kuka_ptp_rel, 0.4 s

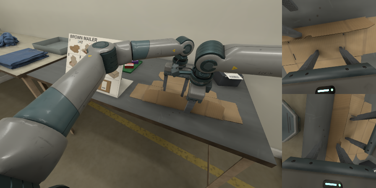R joints 106 22 -95 112 -92 85 0, 576 -35 58, 28 1 -96, 96 1 28, 63. L joints 96 14 -92 73 -84 91 -121, 695 43 15, 0 0 -100, -1 100 0, 90. Torso joints 501. Base. Head 20 39. Camera 133 30 437, 73 27 -63, 35 -94 0

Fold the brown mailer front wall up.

R: PTP_REL {A1 -2.11, A2 -0.20, A3 -2.08, A4 1.14, A5 -6.46, A6 -1.44, A7 2.44}
R: GRIP(63.6)
L: PTP_REL {A1 -0.07, A2 -0.07, A3 -0.02, A4 -0.26, A5 0.00, A6 -0.01, A7 -0.19}
L: GRIP(90.0)
